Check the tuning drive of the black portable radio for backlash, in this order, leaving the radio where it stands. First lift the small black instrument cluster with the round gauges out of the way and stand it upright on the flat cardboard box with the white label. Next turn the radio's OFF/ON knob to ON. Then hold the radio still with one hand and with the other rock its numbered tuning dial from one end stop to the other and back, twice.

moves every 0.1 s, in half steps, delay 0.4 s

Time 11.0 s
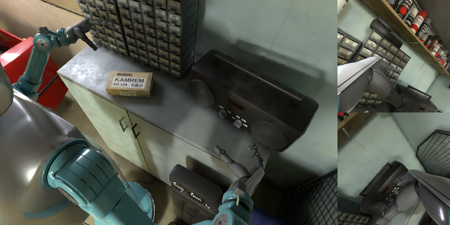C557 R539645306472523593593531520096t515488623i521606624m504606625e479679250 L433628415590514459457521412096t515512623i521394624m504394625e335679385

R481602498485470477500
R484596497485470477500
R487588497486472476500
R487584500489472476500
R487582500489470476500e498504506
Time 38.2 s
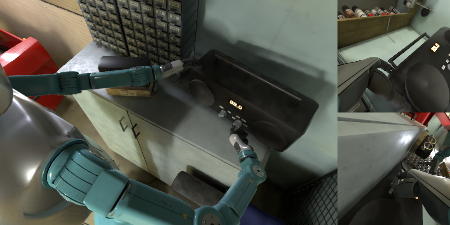C557 R574698351565523572425510565000t533578595i529608622m506540564e515650258 L515673406568569523435572477096t515512623i521396625m504394625e394659385

R507482495i497500500
R511490493i496498501
R513492490i495497501 Lm500502500
R514496488i495496502
R514502488i497495502
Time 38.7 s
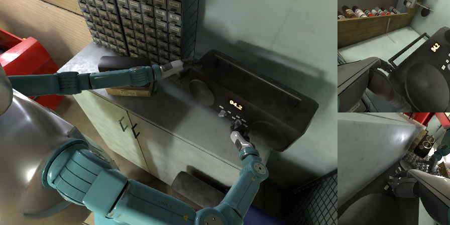C557 R574693351565522573424510565000t533578595i532614620m506540564e515647257 L515673406569569523435572477096t515512623i521396625m504394626e394659385

R514508488
R512510492i500494502
R512514492
R508516493i501494503
R504516495i501494503
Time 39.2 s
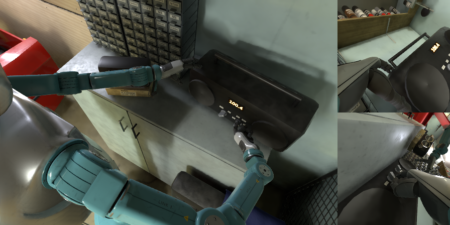C557 R577692349565522573424510565000t533578595i526613620m506540564e516646257 L515673406568569523435572477096t515512623i521396625m504394625e394659385

Ri502495502
hold
R502508501
Ri504498500
Ri505499500
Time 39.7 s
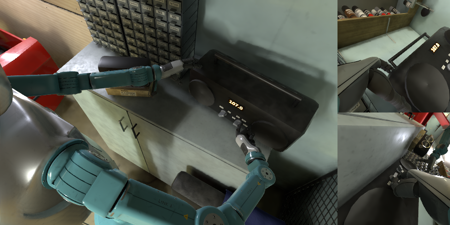C557 R578694347565522573424509565000t533578595i524608622m506540564e516648258 L515673406568569523435572477096t515512623i521396625m504394625e394659385

R497500500i506500500
R493486499i506500500
R485482506i507501499
R475488518i504502499 Lm501502500
R477502522i499503499
R493510515 Lm501502501
R502516507i497501500
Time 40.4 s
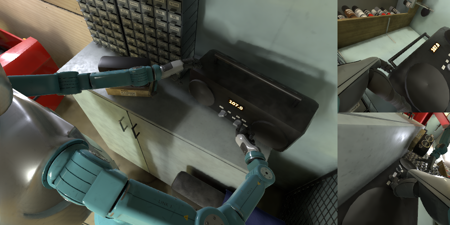C557 R577692348565522572424510565000t533578595i529607622m506540564e516645256 L515673406568569523435572477096t515512623i521396625m504394625e394659385

R502518504
R500522503
R502522501i502501500 Li501514503
R504522498
R507520495i503500500 Lm500503500
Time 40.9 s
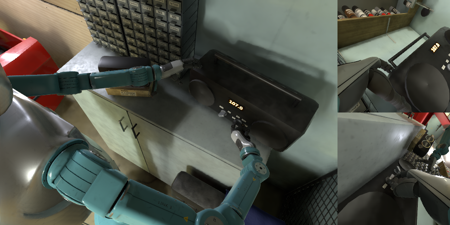C557 R574693351565522573424510565000t533578595i528609621m506540564e515647257 L515673406568569523435572477096t515512623i521396625m504393626e394659385

R509516492i504499500 Li500514503
R513512490
R514512488i504496501
R516508487 Lm499502500
R516502487i502494502
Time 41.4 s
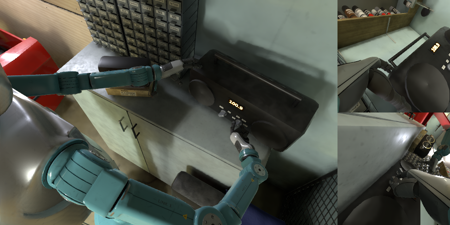C557 R574697351565522573424509565000t533578595i527613620m506540564e515650259 L515673406568569523435572477096t515512623i522396625m505394625e394659385

R517494488
R516490490 Lm500502501
R511486493i499494503 Li500514503
R507488498i498494503
R506492499i498493503
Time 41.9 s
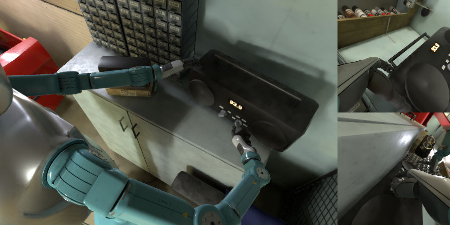C557 R576698349565523573424509564000t533578595i532614619m506540564e515650260 L515673406568569523435572477096t515512623i521396625m504394625e394659385

Ri495492503
Ri494492503
Ri493492503
R503500497i493493503
R495510491i492492503
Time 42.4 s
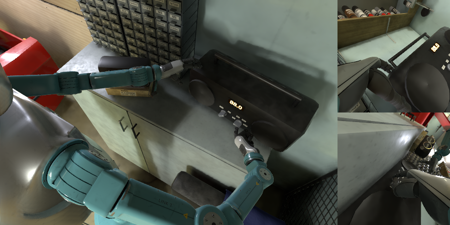C557 R577697348565523573424511564000t533578595i534611621m506540564e515649259 L515673406568569523435572477096t515512623i521396625m504394625e394659385

R479512475 L499506502499500504500
R458502453i495496501 L499492502e498482519
R448488443i498500500 L491478495m500502500e491474534
R446478449i502505498e493434438 L475468483i500511502m500500499e475478544
R451476458i504506498e502428456 L459466472i500507501m500498499e464482548
R460482470e499444469 L443472459i500492499m500498500e454492545
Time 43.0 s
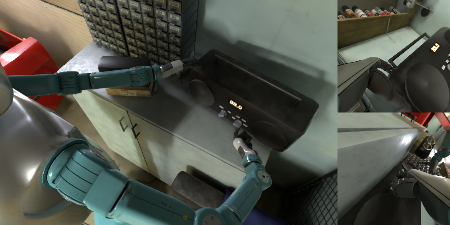C557 R574699344565522572425510565000t533578595i526603623m506540564e513647252 L515673406568569523435572477096t515512623i521398625m504395626e394658386

R473488479 L435480450i500485497e448508533
R487494487i500501500 L436484449i500487497e452516521
L445486456i500493498e462516513
L463490470e475510508
L477496484
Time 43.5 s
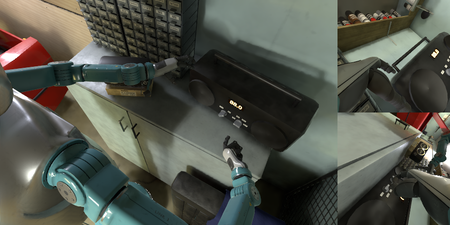C557 R562694333565523572425510565000t533578595i529609622m506540564e512633241 L505665399567570523434571477096t515512623i521404627m504394625e384656397

L489498491
hold
hold
hold
hold
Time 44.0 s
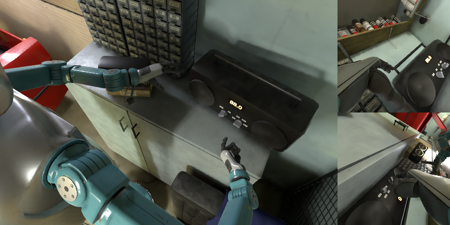C557 R561693332565523573424510565000t533578595i529610622m506540564e512632240 L495663390567570523434571477096t515512623i521395624m504394625e378659399

hold
hold
hold
hold
hold
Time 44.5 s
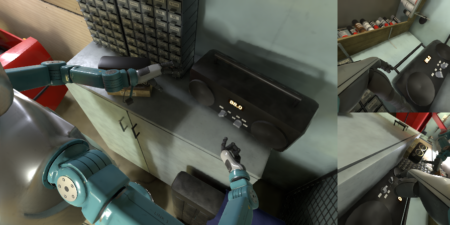C557 R561693332565523573424510565000t533578595i529610622m506540564e512632240 L494663390567570523433571477096t515512623i521395624m504394625e378659399

hold
hold
hold
hold
hold
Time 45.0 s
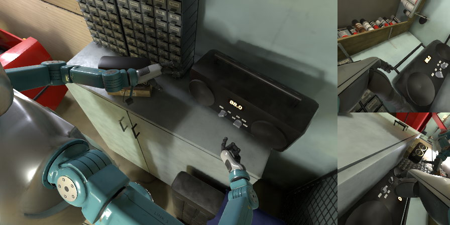C557 R561693332565523573424510565000t533578595i529610622m506540564e512632240 L494663390567570523433571477096t515512623i521395624m504394625e378659399

done
